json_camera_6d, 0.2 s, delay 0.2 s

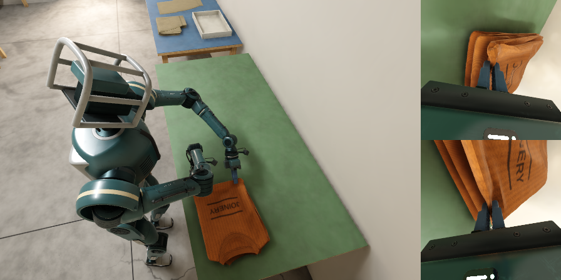R -41 250 1163, 16 97 18, 20 15 -97, 7. L 127 209 1196, 14 98 16, 20 13 -97, 6. Base. Camera 1943, 3 -60 -80
{"right": {"position": [-0.041, 0.250, 1.163], "rotation": [0.966, -0.190, 0.173, 0.203, 0.150, -0.968], "gripper": 0.007}, "left": {"position": [0.127, 0.209, 1.196], "rotation": [0.969, -0.170, 0.178, 0.201, 0.133, -0.970], "gripper": 0.006}, "base": [0.000, 0.000, 0.000]}

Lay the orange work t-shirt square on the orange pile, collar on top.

{"right": {"position": [-0.042, 0.247, 1.169], "rotation": [0.966, -0.192, 0.173, 0.204, 0.152, -0.967], "gripper": 0.005}, "left": {"position": [0.124, 0.207, 1.204], "rotation": [0.969, -0.171, 0.178, 0.202, 0.134, -0.970], "gripper": 0.004}, "base": [0.000, 0.000, 0.000]}
